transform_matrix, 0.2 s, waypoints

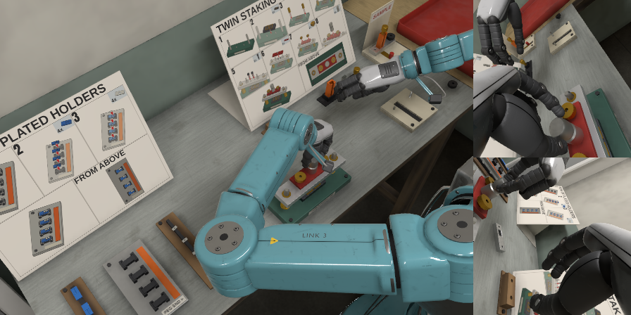R 477 -89 172, 51 18 -84, 32 87 38, 33, tips 15 23 124, 24 71 125, 6 71 125. L 413 89 142, 0 0 -100, -27 96 0, 14, tips 7 -25 125, 24 -64 126, 7 -45 69. Base. Camera 29 614 1006, 46 -37 -81, -64 -77 -2
right matrix: -0.799 0.320 0.509 0.477 0.464 0.866 0.184 -0.089 -0.382 0.383 -0.841 0.172; gripper: 0.033; thumb: 0.015 0.023 0.124; index: 0.024 0.071 0.125; middle: 0.006 0.071 0.125
left matrix: -0.963 -0.268 0.001 0.413 -0.268 0.963 0.003 0.089 -0.002 0.002 -1.000 0.142; gripper: 0.014; thumb: 0.007 -0.025 0.125; index: 0.024 -0.064 0.126; middle: 0.007 -0.045 0.069
base: 0.000 0.000 0.000

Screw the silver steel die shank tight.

right index: 0.025 0.072 0.125; middle: 0.006 0.072 0.125
left matrix: -0.963 -0.268 0.000 0.413 -0.268 0.963 0.003 0.089 -0.001 0.003 -1.000 0.142; thumb: 0.016 -0.026 0.124; index: 0.016 -0.063 0.125; middle: 0.006 -0.045 0.068
